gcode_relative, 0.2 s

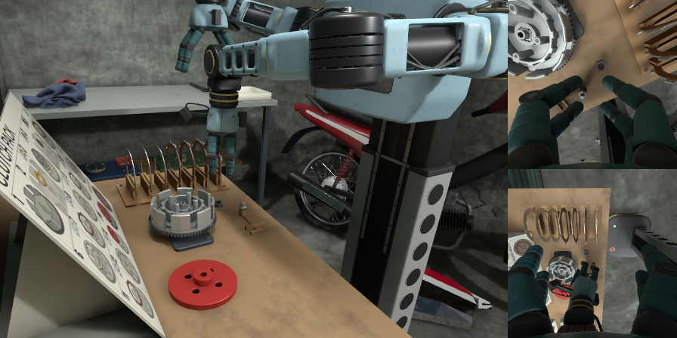R 348 -252 300, 0 0 -100, -100 0 0, 112, tips 19 -66 131, 19 66 131, -19 66 131, -19 -66 131. L 377 -102 103, 1 0 -100, -51 -86 -1, 22, tips 19 19 131, 19 -19 131, -19 -19 131, -19 19 131. Base. Camera 689 562 391, -47 -80 -37, -87 49 6

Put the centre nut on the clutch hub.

T2 G91 G1 X-4.5 Y-2.7 Z-26.6 A-0.1 B0.1 C-5.8 S22.7
